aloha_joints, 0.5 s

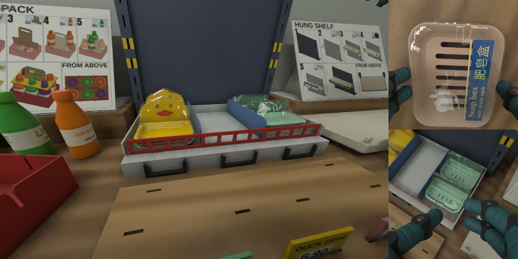R joints 8 96 44 113 -70 83 -92, 433 -370 291, 46 32 -83, 57 -82 0, 23, tips 0 -20 145, 12 19 146, -12 20 146. L joints 73 117 -95 85 -59 56 -8, 296 677 22, 1 0 -100, 96 29 0, 95, tips 0 58 146, 12 -54 147, -12 -54 147. Torso joints 430. Base. Head -9 26. Camera 193 -14 174, 89 -14 -44, -15 -99 0
[1.280, 2.045, -1.657, 1.483, -1.028, 0.975, -0.144, 0.75, 0.000, 0.058, 0.146, 0.012, -0.054, 0.147, -0.012, -0.054, 0.147, 0.139, 1.669, 0.774, 1.972, -1.224, 1.441, -1.612, 0.18, 0.000, -0.020, 0.145, 0.012, 0.019, 0.146, -0.012, 0.020, 0.146, 0.430, 0.000, 0.000, 0.000, -0.153, 0.455]

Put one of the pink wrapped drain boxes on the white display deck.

[1.294, 2.092, -1.598, 1.493, -1.044, 1.058, -0.136, 0.63, 0.000, 0.039, 0.146, 0.012, -0.041, 0.147, -0.012, -0.038, 0.147, 0.139, 1.669, 0.774, 1.972, -1.224, 1.441, -1.612, 0.19, 0.000, -0.021, 0.145, 0.012, 0.020, 0.146, -0.012, 0.020, 0.146, 0.430, 0.000, 0.000, 0.000, -0.153, 0.455]
